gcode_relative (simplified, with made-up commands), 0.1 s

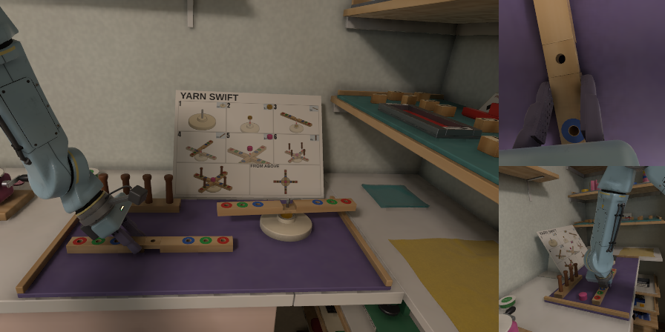R 460 -134 27, 0 -60 -80, -100 -1 0, 29. Camera -78 -294 418, 92 -9 -38, -8 -100 5

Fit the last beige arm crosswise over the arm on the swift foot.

G91 G1 X-0.6 Y-0.9 Z10.9 A0.0 B0.0 C0.0 S18.4
